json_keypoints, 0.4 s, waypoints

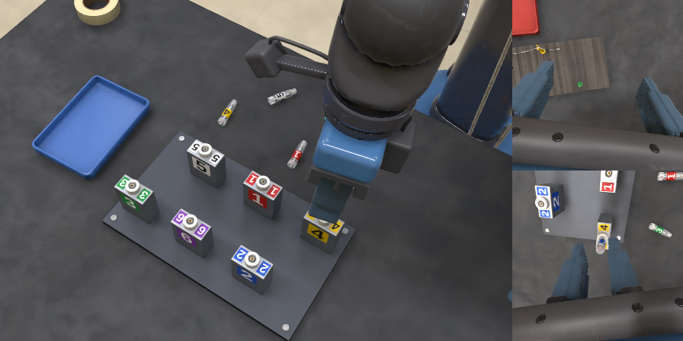R 586 50 117, 12 -1 -99, -90 -42 -11, 26. L 556 283 139, 51 -3 -86, -12 -99 -4, 94. Camera 823 169 595, -37 -34 -86, -69 73 1
{"right": {"points": [571.5, 50.3, 236.4, 606.8, 59.2, 119.8, 565.7, 39.9, 114.8]}, "left": {"points": [494.6, 285.8, 241.8, 549.8, 226.0, 136.8, 562.9, 339.1, 141.1]}}

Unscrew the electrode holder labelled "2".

{"right": {"points": [583.6, 50.8, 205.8, 603.8, 56.4, 85.9, 564.1, 43.8, 85.8]}, "left": {"points": [494.5, 285.7, 241.8, 549.6, 225.8, 136.8, 562.8, 339.0, 141.1]}}
